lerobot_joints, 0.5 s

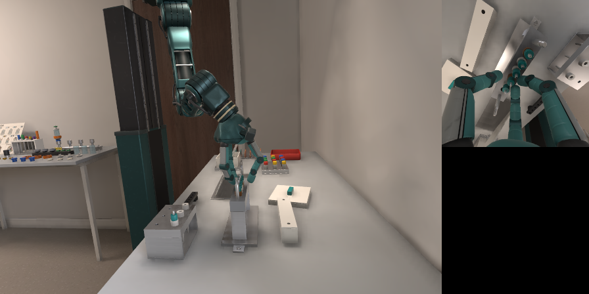R joints 61 18 87 36 -86 118, 341 -344 125, 0 0 -100, -100 -8 0, 23, tips 0 -35 152, 11 6 152, -10 6 153. Torso joints 826. Base. Camera 459 -938 317, -25 95 -18, 97 24 -7
{"j1.pos": 61.4, "j2.pos": 17.6, "j3.pos": 86.6, "j4.pos": 35.9, "j5.pos": -86.2, "j6.pos": 117.7, "grip.pos": 15, "thumb_x.pos": 0.0, "thumb_y.pos": -34.8, "thumb_z.pos": 152.4, "index_x.pos": 10.7, "index_y.pos": 6.2, "index_z.pos": 152.4, "middle_x.pos": -10.3, "middle_y.pos": 6.0, "middle_z.pos": 152.6, "t1.pos": 826.4, "forward.pos": 0.0, "left.pos": 0.0, "turn_left.pos": 0.0}

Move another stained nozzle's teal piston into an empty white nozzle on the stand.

{"j1.pos": 61.4, "j2.pos": 17.7, "j3.pos": 86.5, "j4.pos": 36.1, "j5.pos": -86.5, "j6.pos": 117.2, "grip.pos": 0, "thumb_x.pos": 0.0, "thumb_y.pos": -27.5, "thumb_z.pos": 152.4, "index_x.pos": 4.8, "index_y.pos": 2.4, "index_z.pos": 152.6, "middle_x.pos": -4.1, "middle_y.pos": 2.4, "middle_z.pos": 152.9, "t1.pos": 826.4, "forward.pos": -0.1, "left.pos": 0.0, "turn_left.pos": 0.0}
